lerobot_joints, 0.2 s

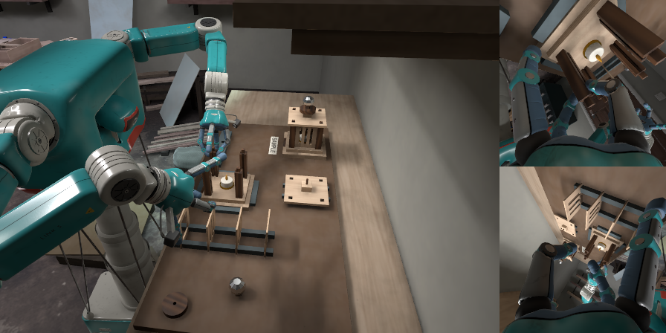R joints 7 82 10 124 103 -63 -104, 406 -336 227, 46 54 -70, -76 65 0, 28, tips 0 -21 123, 94 0 110, 0 20 123, -94 0 110. L joints 86 46 -86 114 96 -34 -101, 379 -19 126, -2 -67 -74, 100 -3 0, 14, tips 0 14 122, 76 0 121, 0 -13 122, -75 0 122. Torso joints 485. Camera 519 -827 671, -3 81 -59, 100 3 -1
{"right_j1.pos": 7.2, "right_j2.pos": 82.1, "right_j3.pos": 9.9, "right_j4.pos": 124.4, "right_j5.pos": 102.8, "right_j6.pos": -63.4, "right_j7.pos": -103.7, "right_grip.pos": 22, "right_thumb_x.pos": 0.0, "right_thumb_y.pos": -20.7, "right_thumb_z.pos": 123.1, "right_index_x.pos": 94.4, "right_index_y.pos": 0.0, "right_index_z.pos": 110.2, "right_middle_x.pos": 0.0, "right_middle_y.pos": 20.4, "right_middle_z.pos": 123.2, "right_ring_x.pos": -94.4, "right_ring_y.pos": 0.0, "right_ring_z.pos": 110.2, "left_j1.pos": 86.1, "left_j2.pos": 45.6, "left_j3.pos": -86.4, "left_j4.pos": 113.9, "left_j5.pos": 95.8, "left_j6.pos": -34.2, "left_j7.pos": -100.8, "left_grip.pos": 11, "left_thumb_x.pos": 0.0, "left_thumb_y.pos": 14.0, "left_thumb_z.pos": 122.3, "left_index_x.pos": 75.9, "left_index_y.pos": 0.0, "left_index_z.pos": 121.4, "left_middle_x.pos": 0.0, "left_middle_y.pos": -12.9, "left_middle_z.pos": 122.2, "left_ring_x.pos": -75.3, "left_ring_y.pos": 0.0, "left_ring_z.pos": 121.5, "t1.pos": 485.4}

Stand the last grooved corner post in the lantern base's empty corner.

{"right_j1.pos": 7.1, "right_j2.pos": 81.2, "right_j3.pos": 9.4, "right_j4.pos": 124.3, "right_j5.pos": 104.8, "right_j6.pos": -65.1, "right_j7.pos": -107.9, "right_grip.pos": 22, "right_thumb_x.pos": 0.0, "right_thumb_y.pos": -21.7, "right_thumb_z.pos": 123.1, "right_index_x.pos": 96.3, "right_index_y.pos": 0.0, "right_index_z.pos": 108.3, "right_middle_x.pos": 0.0, "right_middle_y.pos": 20.7, "right_middle_z.pos": 123.3, "right_ring_x.pos": -96.3, "right_ring_y.pos": 0.0, "right_ring_z.pos": 108.3, "left_j1.pos": 86.1, "left_j2.pos": 45.6, "left_j3.pos": -86.4, "left_j4.pos": 113.9, "left_j5.pos": 95.8, "left_j6.pos": -34.2, "left_j7.pos": -100.8, "left_grip.pos": 10, "left_thumb_x.pos": 0.0, "left_thumb_y.pos": 15.0, "left_thumb_z.pos": 122.3, "left_index_x.pos": 76.0, "left_index_y.pos": 0.0, "left_index_z.pos": 121.4, "left_middle_x.pos": 0.0, "left_middle_y.pos": -13.9, "left_middle_z.pos": 122.2, "left_ring_x.pos": -75.0, "left_ring_y.pos": 0.0, "left_ring_z.pos": 121.7, "t1.pos": 485.3}
